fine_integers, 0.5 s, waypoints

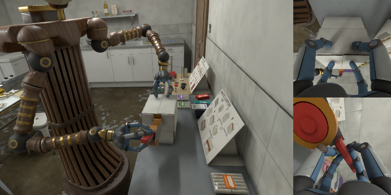R 696 -229 977, 97 24 0, 19 -77 61, 9, tips 0 -14 174, 31 1 179, 27 14 170, -6 1 168. L 573 238 977, 15 -51 -85, 51 78 -37, 87, tips 0 55 179, 57 1 179, 1 -52 178, -52 0 179. Base. Camera 1046 -855 1544, -44 79 -43, 89 45 -7
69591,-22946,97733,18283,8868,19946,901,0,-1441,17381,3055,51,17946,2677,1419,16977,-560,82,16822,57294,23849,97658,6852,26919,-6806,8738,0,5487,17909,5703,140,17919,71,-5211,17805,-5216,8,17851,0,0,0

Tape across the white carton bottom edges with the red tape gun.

69550,-22043,98839,18561,8652,20259,48,-100,344,16098,-1552,35,14844,-18,-1298,15181,1333,-49,15349,57335,23491,97208,6795,27022,-6702,8717,0,5402,17885,4803,-560,17719,-67,-5336,17909,-5247,-2,17940,2,-10,-5
